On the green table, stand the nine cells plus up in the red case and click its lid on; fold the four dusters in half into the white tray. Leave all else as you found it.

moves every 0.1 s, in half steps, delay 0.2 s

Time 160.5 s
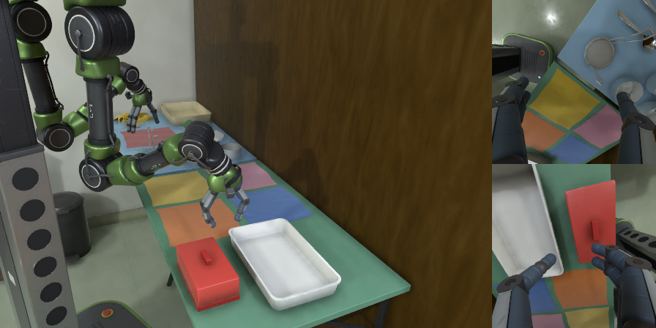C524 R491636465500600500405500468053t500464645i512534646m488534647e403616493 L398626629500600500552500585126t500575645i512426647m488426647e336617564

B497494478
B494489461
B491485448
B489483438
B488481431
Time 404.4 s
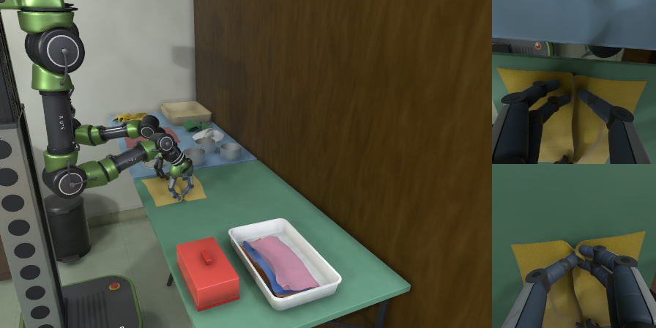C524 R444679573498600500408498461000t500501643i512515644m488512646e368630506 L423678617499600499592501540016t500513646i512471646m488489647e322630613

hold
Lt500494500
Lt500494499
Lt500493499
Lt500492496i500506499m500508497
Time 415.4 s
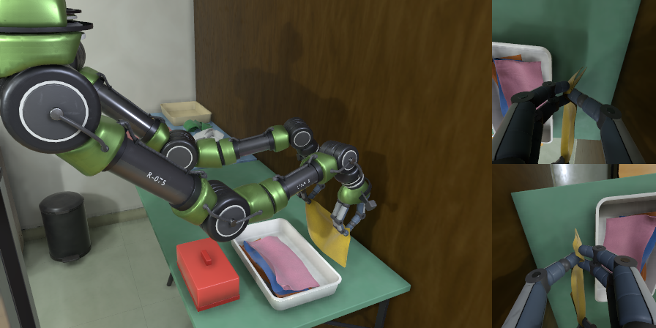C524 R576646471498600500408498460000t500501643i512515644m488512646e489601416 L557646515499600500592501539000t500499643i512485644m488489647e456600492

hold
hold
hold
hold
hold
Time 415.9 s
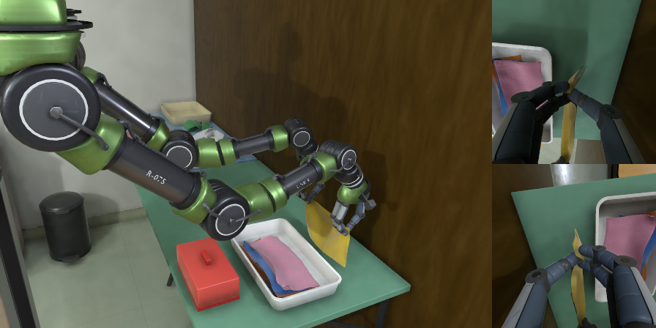C524 R576646472499600499408498460000t500501643i512515644m488512646e489601416 L557646516499600499592501539000t500499643i512485644m488489647e456600492

hold
R493500497 L493500497
R487504494 L487504494
R479510489 L479508489
R474514484 L472512484
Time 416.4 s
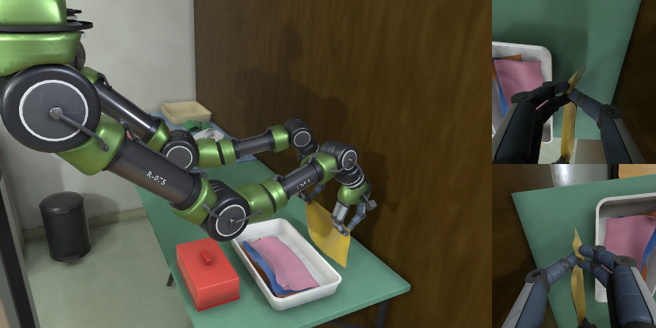C524 R576646471499600499408498460000t500501643i512515644m488512646e489601416 L557646516499600499592501539000t500499643i512485644m488489647e456600492

R470516483 L469512482
R469514482 L467512481500498500500
R467510481 L466510483
R467508481 L465510480
R465508480 L465506480
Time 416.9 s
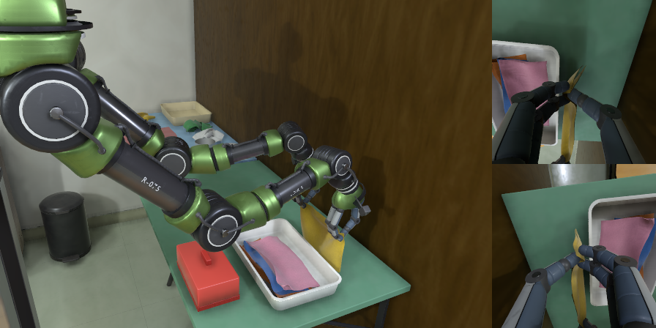C524 R571649468499600499408498460000t500501643i512515644m488512646e485606413 L552649513499600500592501540000t500499643i512485644m488489647e452605490

R465506480 L465506480
R465506480 L465504480
R465504480 L465504480
R465506480 L465506480
R465508480 L464508482
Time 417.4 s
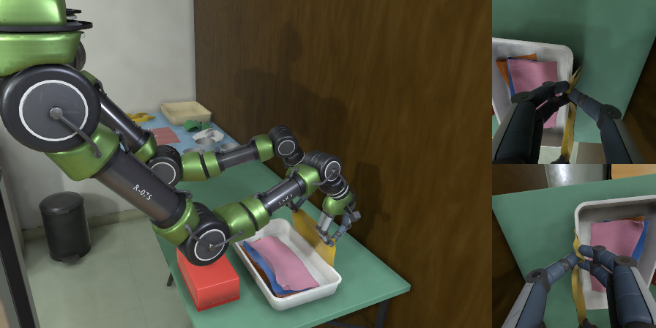C524 R564651464499600499408499460000t500501643i512515644m488512646e478613409 L545651509499600500592501540000t500499643i512485644m488489647e444612488

R467510481 L466510483
R467512481 L466512483
R468514484 L468516484
R468516484 L468518484
R470520485 L470520485
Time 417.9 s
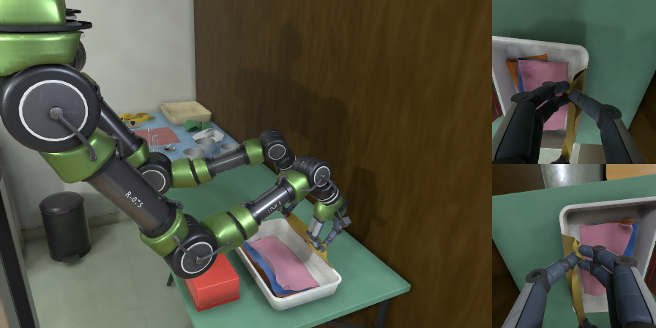C524 R557653460499600499408499460000t500501643i512515644m488512646e472617405 L538653505499600500592501540000t500499643i512485644m488489647e438616486

R470520485 L470520485
R471522485 L471522485
R473522486 L471524485
R473526488 L473526488
R474526489 L474526489
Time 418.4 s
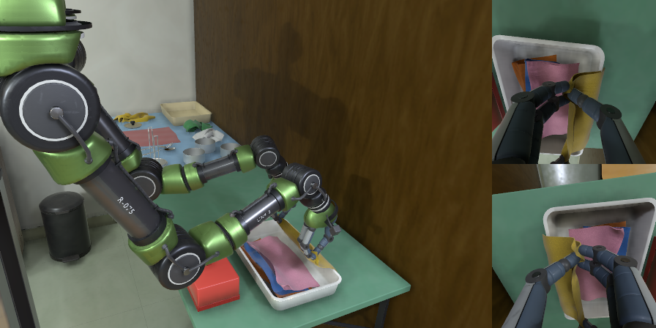C524 R552657457499600499408499460000t500501643i512515644m488512646e467621402 L532657502499600500592501540000t500499643i512485644m488489647e432620484

R474528489 L474528489
R474526489 L474528489
R474526489 L474528491
R473524488 L474524491
R471522487 L473522488
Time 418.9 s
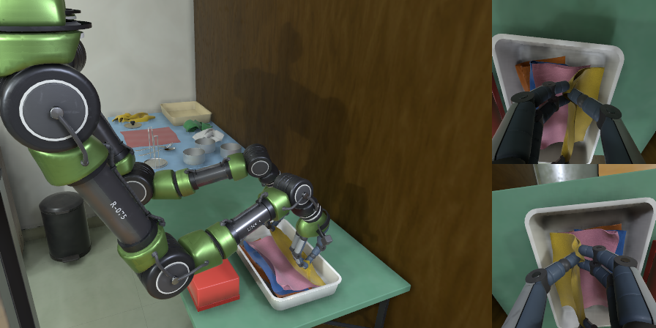C524 R547662455499600499408498460000t500501643i512515644m488512646e463623399 L527663500499600500592501540000t500499643i512485644m488489647e427622483

R469520486 L471520487
R467516486 L467518486
R467514486 L467516486
R471510487 L469510486
R474506489 L474508489
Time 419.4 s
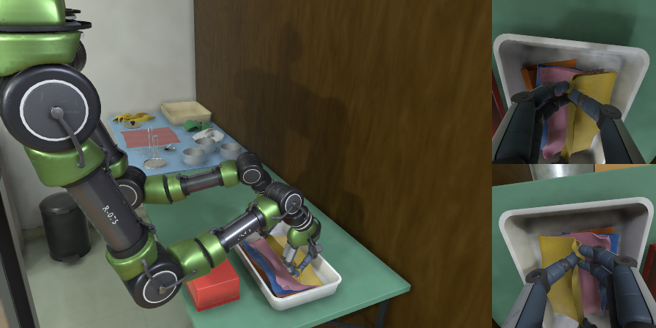C524 R541667453499600499408499460000t500501643i512515644m488512646e456626395 L521668497499600500592501540000t500499643i512485644m488489647e420625482

R480504491 L480504491
R485502494 L485502494
R491502496 L491500496
hold
hold
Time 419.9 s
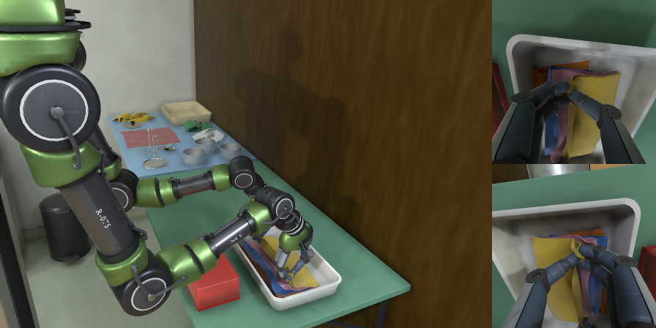C524 R537669451499600499408498460000t500501643i512515644m488512646e453627393 L517669495499600500592501540000t500499643i512485644m488489647e416626481

hold
R496498498502500496500 L497498501502500496500
R496498498504500491500 L496498498503500493500
R494498499506500485500 L495498498506500485500
R493498497509500480500 L493498497508500482500
R491496496510498478500 L491498496510500478500
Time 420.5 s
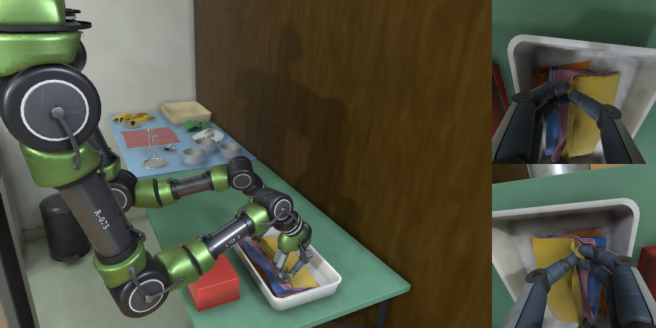C524 R536669451500600500408500460000t500501643i512515644m488512646e452627392 L517669495500600500592500540000t500499643i512485644m488489647e415627481

R491498496510498476500 L491498496510500476500
R493498497510500476500 L493500497510502476500
R493498497510500476500 L493500497510502476500
R493498497510500476500 L493500497510500476500
R493498497510500476500 L493498497510500476500
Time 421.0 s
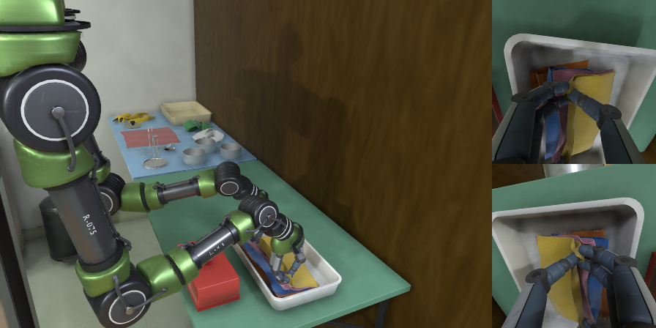C524 R535669450517598507410518460000t500501643i512515644m488512646e442630385 L516669495517598507590482539000t500499643i512485644m488489647e404629479

R493498497510500478500 L493498497510500478500
R492500499508500482500 L495498498508500482500
R494498499506500487500 L495500498506500487500
R498500499504500491500 L496500498504500491500
hold
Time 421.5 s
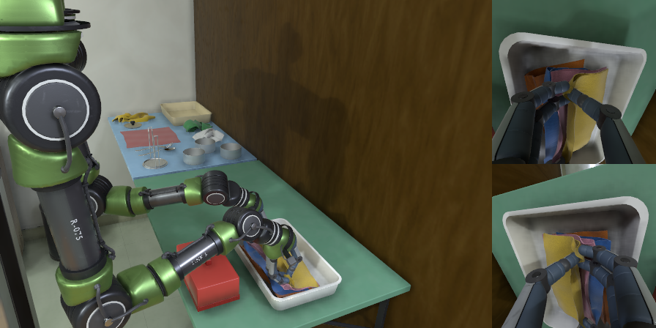C524 R534668450531594514414534462000t500501643i512515644m488512646e435630380 L515669494531594514586466538000t500499643i512485644m488489647e396630479

R498500499
hold
hold
hold
Rt500513492i500496499m500484494 Lt500486492m500519492
Rt500501498i500498501m500493497 Lt500499497i500502500m500509495
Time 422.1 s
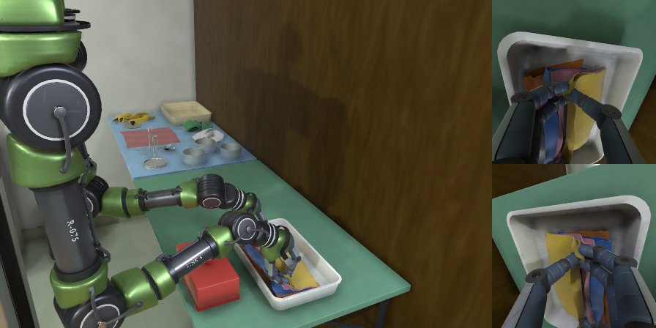C524 R534668450534593515415537463000t500501643i512515644m488512646e435630379 L515669494534593515585463537000t500499643i512485644m488489647e395630479

Rt500486502i500501503m500502500 Lt500514501i500499502m500498498
Rt500481503i500503503m500506501 Lt500515502i500497503m500494500
R495496498499500502500t500481503m500508501 L495496498499500502500t500520503m500492500
R491494496497500507500t500490501m500505501 L491494496497500507500t500512502m500494501
R487488494494500513500t500497500 L487488494494500513500t500505500
R485482494492500518500 L485482494492500518500
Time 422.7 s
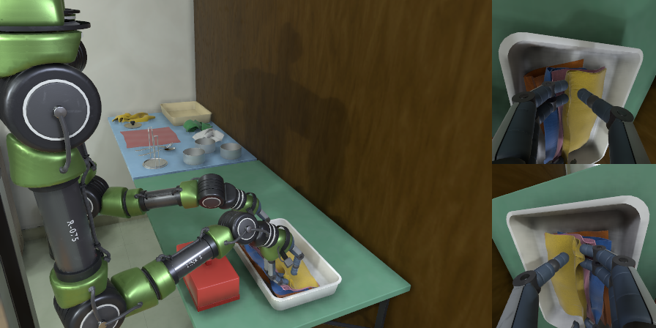C524 R534668450533593514415536463020t500481646i512517647m488517647e435630379 L514669494533593514586464537019t500519646i512482647m488483646e395630479

R485478494491500520500t500501500 L484478493491500520500t500499500
R485474494491500520500 L485474494491500520500
R489470495492500518500 L489470495492500518500
R493468497492500518500 L495468498492500518500
R498466499493500516500 L498466499493500516500
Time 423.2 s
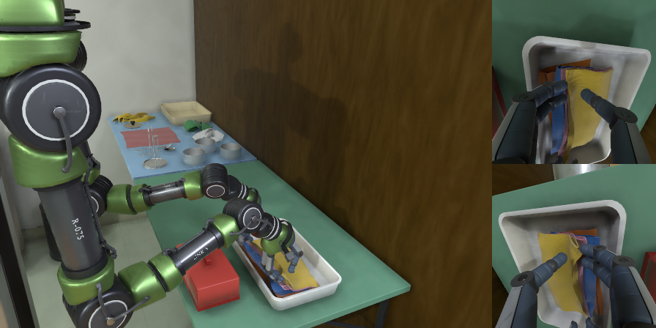C524 R531665448522597510411524461019t500481646i512518647m488517647e437630382 L512665493522597509589476539019t500519645i512482647m488482647e398630479

R499466502493500516500 L502466501493500516500
R504466502494500515500 L501466503494500515500
R504466502494500515500 L504466502494500515500
R505466502494500513500 L505466502494500513500
R505468502495500511500 L507466503495500511500
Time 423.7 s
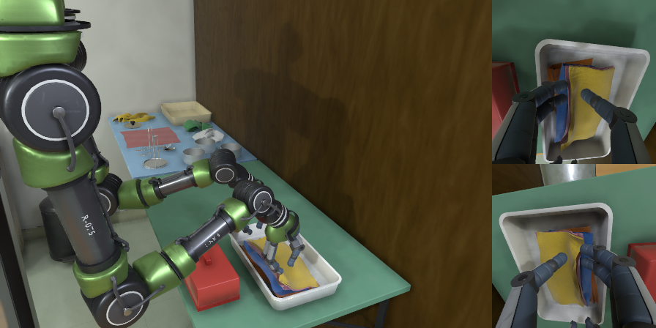C524 R531658448509599504409510460019t500481646i512518647m488517647e445629387 L512658493509599504591490540019t500519646i512482647m488482647e407629479

R507468503495500511500 L507468503496500509500
R509468504496500509500 L507468503496500509500
R507470503496500509500 L507472503496500509500
R507476505 L505476504497500507500
R503482503498500505500 L504482502498500505500
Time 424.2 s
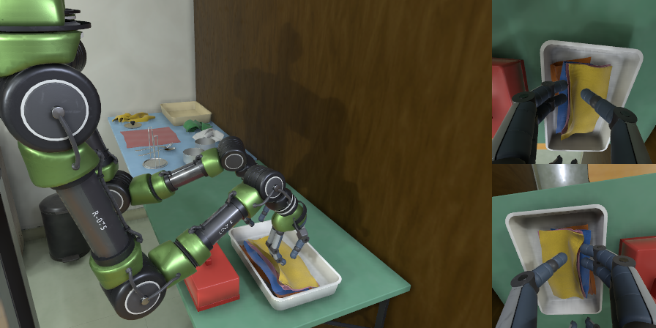C524 R533651449502600501408502460019t500481646i512518647m488517647e452627392 L513652493502600501592498540019t500519646i512482647m488482647e415627480

R502488501 L502488501498500504500
R500492500
hold
L498498499
hold
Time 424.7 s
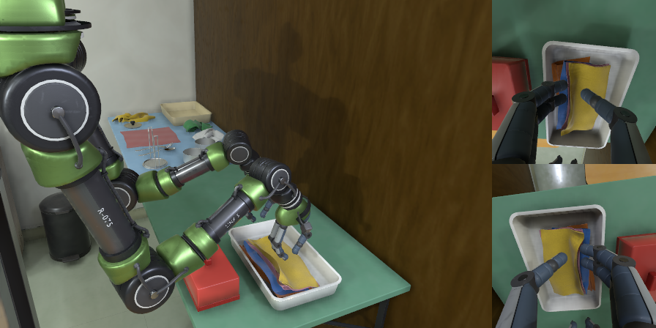C524 R533649449499600500408499460019t500481646i512518647m488517647e454626394 L514650494499600500592501540019t500519646i512482647m488482647e418626481

hold
R496490500t500492500i500508500m500508500 L496490498t500508500i500492500m500492500
R496482500t500483500i500517500m500517500 L494482499t500517500i500484500m500483500
R492470499t500476500i500524500m500524500 L492470499t500524500i500476500m500476500
R490462498t500474500i500527500m500527500 L489460500t500526500i500473500m500473500
R487456499497500501500t500473500i500528500m500528500 L489454500t500527500i500472500m500472500
R487454499t500476500i500524500m500524500 L487454499t500524500i500473500m500474500
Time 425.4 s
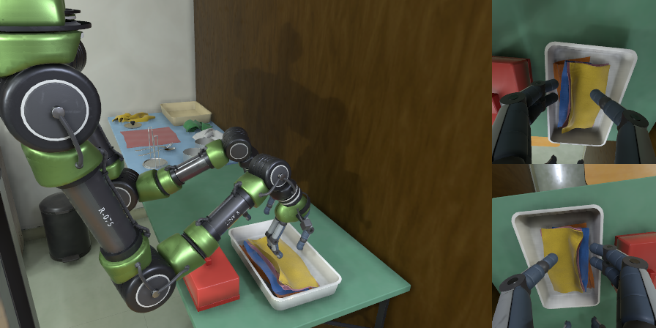C524 R533645449499600500408499460064t500458646i512540647m488540647e455626395 L513646494499600500592501540064t500542646i512460647m488460647e419625481

R484456497t500478500i500521500m500521500 L486454498t500522500i500478500m500478500
R480458496500500500500 L482458496m500487500
R475462493501502498500t500490500i500511499m500511499 L476460494501498498500t500510499i500491499m500490499
R472464490502504495500t500495499 L471464492502496496500t500505499i500495499m500495499
R466470487503504493500t500497499 L465468489502496495500
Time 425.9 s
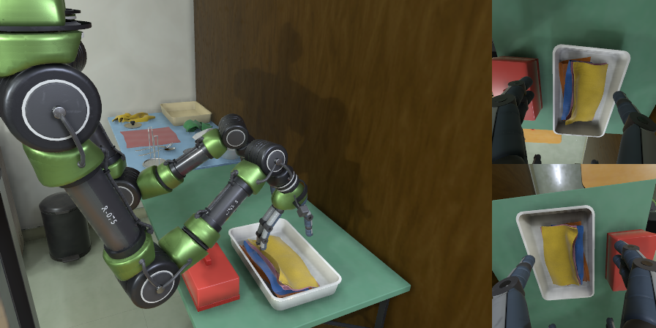C524 R529637449499600499408499460125t500428646i512570647m488570647e456626396 L510637493500600500592500540126t500572646i512429647m488429647e420625481

R463472486503504493500 L462470488503496493500
R460474487503504493500 L459474489503494493500
R460476487503506493500 L457476488503494493500
R460476487504506491500 L457476488504494491500
R460476487506506492500 L457476488504496491500
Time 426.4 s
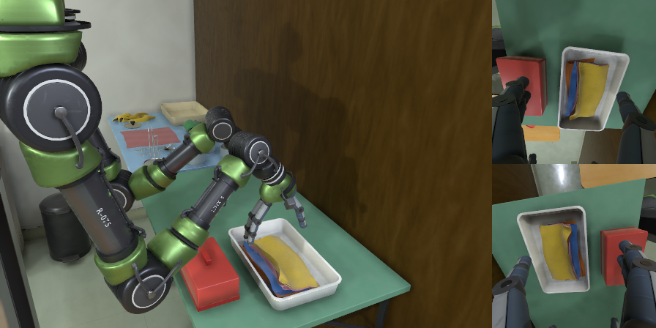C524 R522631446505600502407505463126t500425645i512574647m488574647e451627393 L503631491504600502590495543126t500575645i512426647m488426647e415627480

R458476486503504493500 L457476488504496491500
R459476484503504493500 L457476488503494493500
R463480486503504493500 L462478488502496495500
R470482489502504495500 L467482490502496495500
R477488492502504496500 L477486492
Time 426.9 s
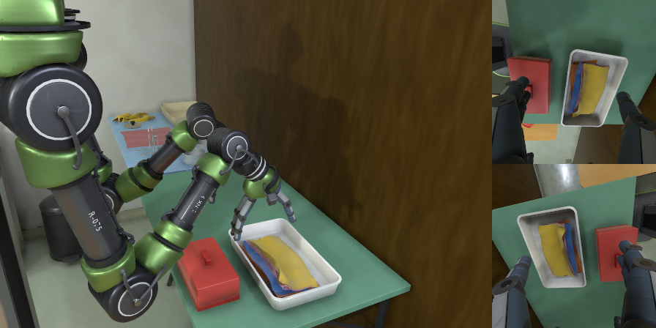C524 R515626444511599504406511467126t500425645i512574647m488574647e445629390 L495626489511599505588489546126t500575645i512426647m488426647e407629478

R485490495 L483492495502498496500
R490494498
R495496498 L495496498
R496498498
L498498499
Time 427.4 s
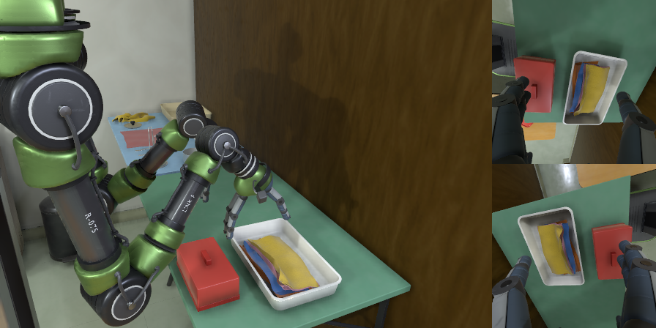C524 R512624443512599505406513469126t500425645i512574647m488574647e443629389 L492625488513599506587486547126t500575645i512426647m488426647e405629478

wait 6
R498498499501500498500
hold
hold
hold
hold
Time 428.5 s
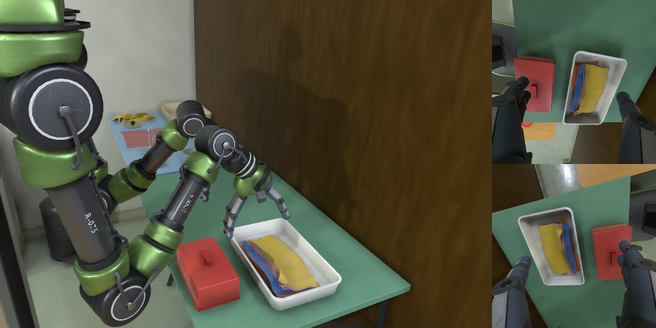C524 R512624443513599505406514469126t500425645i512574647m488574647e443629388 L492625488513599506587486547126t500575645i512426647m488426647e405629478

hold
R498500499
hold
hold
hold
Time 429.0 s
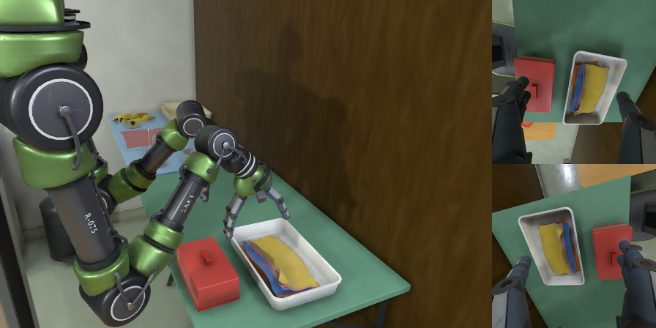C524 R512624443513599505406514469126t500425645i512574647m488574647e443629388 L492625488513599506587486547126t500575645i512426647m488426647e405629478

done
